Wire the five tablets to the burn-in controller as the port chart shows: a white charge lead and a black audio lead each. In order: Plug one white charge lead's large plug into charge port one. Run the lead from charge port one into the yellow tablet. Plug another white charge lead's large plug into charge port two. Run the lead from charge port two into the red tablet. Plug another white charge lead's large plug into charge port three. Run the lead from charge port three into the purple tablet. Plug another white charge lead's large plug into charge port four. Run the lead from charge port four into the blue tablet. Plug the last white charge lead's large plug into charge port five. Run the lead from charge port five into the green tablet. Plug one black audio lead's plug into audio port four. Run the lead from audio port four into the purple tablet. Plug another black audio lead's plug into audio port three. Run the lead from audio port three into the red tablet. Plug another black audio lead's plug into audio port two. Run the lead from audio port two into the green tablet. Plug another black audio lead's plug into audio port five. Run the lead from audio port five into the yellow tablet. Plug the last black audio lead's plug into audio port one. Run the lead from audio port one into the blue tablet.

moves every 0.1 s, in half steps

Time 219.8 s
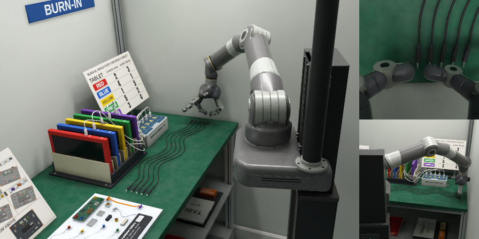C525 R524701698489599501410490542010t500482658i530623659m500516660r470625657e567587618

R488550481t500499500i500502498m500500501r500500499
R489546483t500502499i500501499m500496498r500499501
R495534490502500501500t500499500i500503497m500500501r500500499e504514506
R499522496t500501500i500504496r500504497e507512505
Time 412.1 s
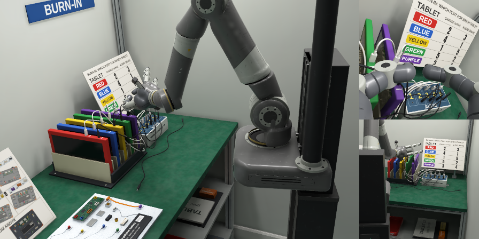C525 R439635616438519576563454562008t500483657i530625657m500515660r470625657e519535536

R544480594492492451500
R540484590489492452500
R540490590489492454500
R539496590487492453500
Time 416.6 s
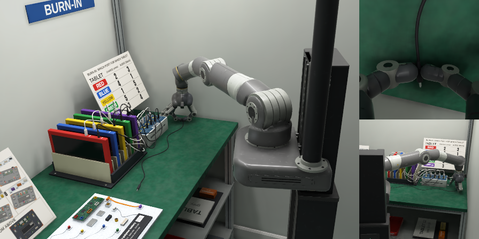C525 R490712713496600509400495507003t500486657i530625657m500512660r470625657e526616617

R500500500501498504500t500501499i500499501m500495498r500499501
R500500500500498506500i500498502m500495497r500498502
R501488498500500506500t500502499i500496503m500493497r500496503
R501476498500500506500t500503498i500496503m500494497r500496503
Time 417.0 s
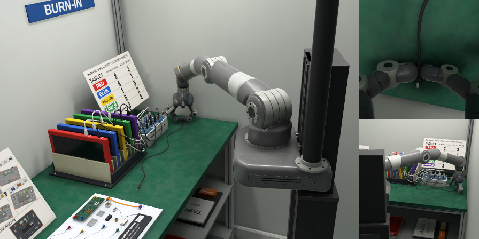C525 R490712712492599509401492506001t500486658i530623659m500511660r470623659e528613618

R500466500t500504498i500497503m500494497r500497503
R502468501t500505497i500494505m500493496r500494505
R500480500t500506497i500493505m500492496r500493505
Ri500496503m500491495r500496503
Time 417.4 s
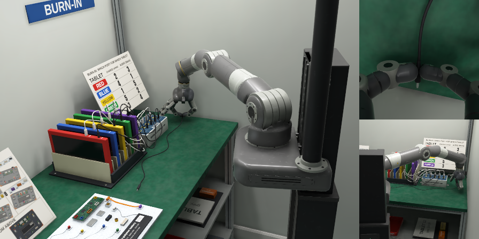C525 R490705713491599509401490506001t500486658i530616664m500511660r470616664e529608617

Ri500497502m500490495r500497502
Rt500507496i500497502m500489494r500497502
R501496498500502500500
R503474499501504498500t500508495i500496503m500488493r500496503
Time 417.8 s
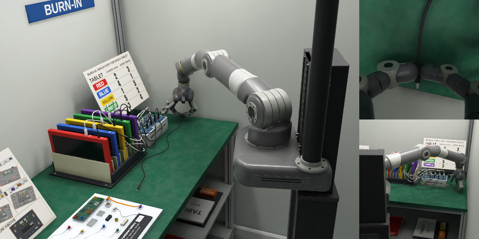C525 R490705712491599509401490506001t500486658i530613666m500511660r470613666e529607617

R508448496501504496500
R517420489502508494500t500509495i500497502m500486492r500497502
R530402481503512491500
R544392471504514489500t500510494i500498501m500485491r500498501
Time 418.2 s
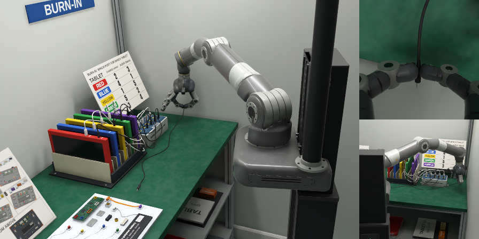C525 R494689710496599512401494513001t500487658i530609669m500511660r470609669e528591613

R556392460504518489500i500497501m500484491r500497501
R566394455504520489500
R570398452504522489500t500511493i500497502m500483489r500497501
R571404449507524487500
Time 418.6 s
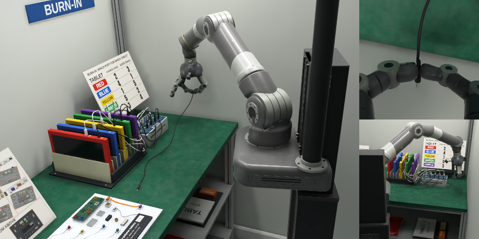C525 R508666701505599516404501527001t500487658i530606670m500511660r470606670e531565600

R575408444507526487500t500512492i500498502m500482488r500498502
R575412437508528490500
R576416435510532491500t500513492i500497501m500480487r500497502
R571420431511536493500
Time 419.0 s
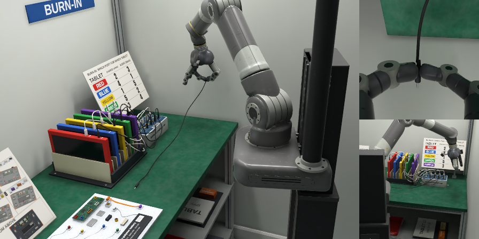C525 R523649690514597521410504544001t500487658i530604672m500511660r470604672e534546582

R564424427513538498500t500514491i500498501m500479486r500497501
R552434419518544504500i500498501m500478485r500498501
R536446415522548510500
R507466420525546519500t500515490i500497502m500477484r500498501
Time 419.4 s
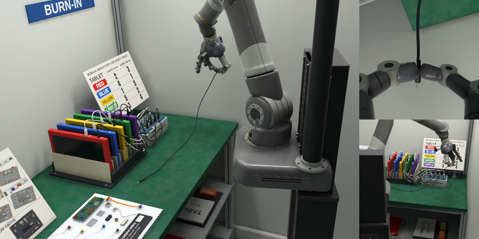C525 R536632671520593530432491572000t500487658i530601673m500511660r470601673e541532560

R479484427526542528500
R454502437525536536500t500516489i500497502m500476483r500497502
R434514447523530542500
R424522456521524548500i500498501m500474482r500497502
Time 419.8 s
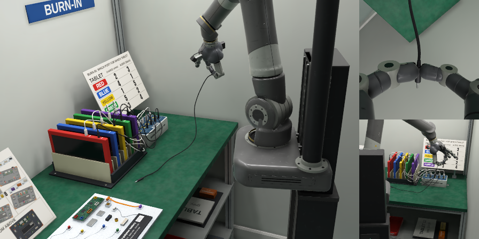C525 R527631657506589545461461583000t500487658i530598675m500511660r470598675e552526542

R419526465522518552500
R415532470519512553500
R418532475516508550500i500498500r500498500
R446522485511504536500
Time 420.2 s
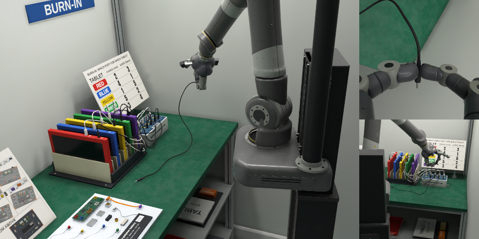C525 R508638651479578558489439578000t500487658i530597676m500510661r470596676e555525538

R479508495505502517500i500498501r500499500
R491502497502500507500
R491502497502498505500
R492502497502500505500
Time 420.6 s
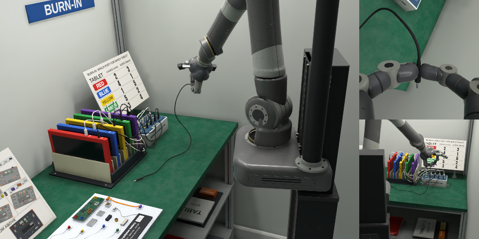C525 R504639650473575561495436577000t500487658i530595676m500510661r470595676e555525539

R494502498501500504500
R494504498501500504500
R494506500501500504500
R494506498501500504500e509500510
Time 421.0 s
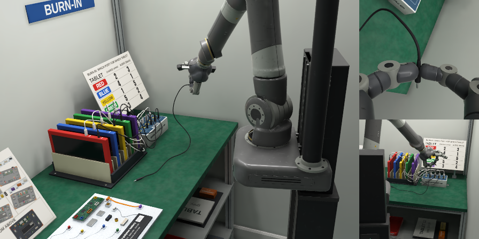C525 R503640650471573562498435576000t500487658i530595677m500510661r470595676e555525539

R492504497500500506500e511500510
R492502497502500507500e514500509
R488502498502500507500e514502509
R488502498502500507500e512502508
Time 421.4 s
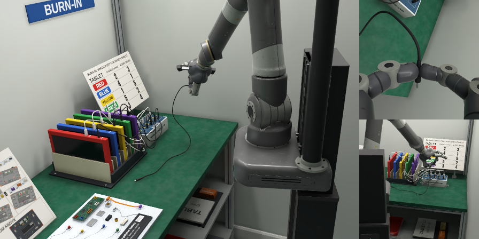C525 R502641650469572562500435576000t500487658i530595677m500510661r470595676e556525541

R490502499502500507500e507500509
R490502499502500507500
R490504499500500506500
R492504499501500504500
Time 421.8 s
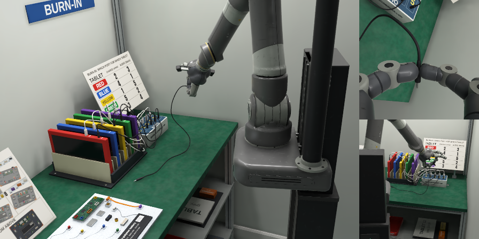C525 R500641649466570563503434575000t500487658i530595677m500510661r470595676e558525543

R492504497502500505500
R491504497502500505500
R492504499501500504500
R494504500501500504500
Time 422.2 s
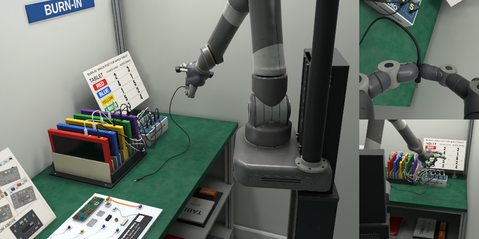C525 R498642649463568564506433574000t500487658i530595677m500510661r470595676e558526544

R494502500501500504500
R492502499501500504500
R492502499502502505500
R486508497502502511500
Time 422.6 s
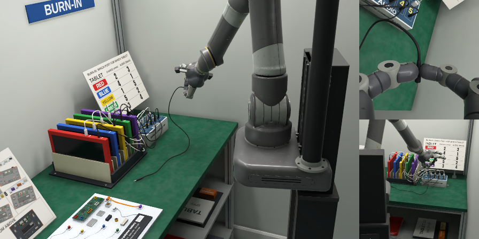C525 R496642649461566565509433574000t500487658i530595677m500510661r470595676e558526545

R460522494505502527500
R438536495507504541500
R429542496507504547500
R430544495506504549500
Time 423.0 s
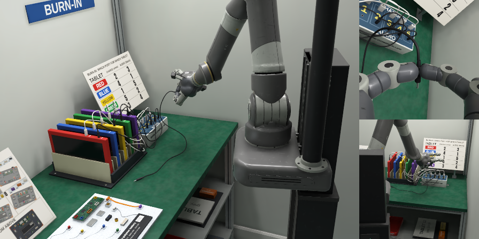C525 R484649648448551568528435571000t500487658i530595677m500510661r470595676e558531562

R434544496506506551500e477570632
R433546498504506550500e453580623
R432548500502506547500e441592615
R434548500501508547500e431602605
